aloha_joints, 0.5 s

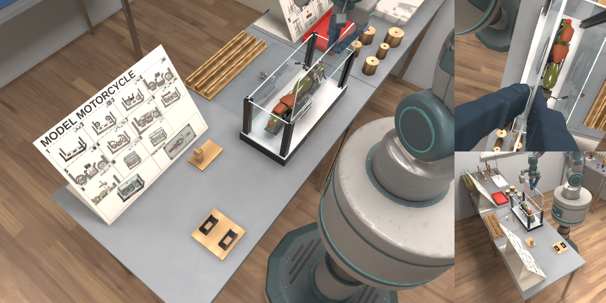R joints 32 6 136 0 38 58, 326 -182 1075, 0 0 -100, 100 0 0, 3. Torso joints 267. Base. Camera 71 545 1706, 36 -42 -83, -78 -63 -2
[0.552, 0.101, 2.367, -0.001, 0.668, 1.019, 0.04, 0.267, 0.000, 0.000, 0.000]

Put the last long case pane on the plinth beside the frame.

[0.550, 0.114, 2.374, -0.001, 0.648, 1.021, 0.00, 0.267, 0.000, 0.000, 0.000]
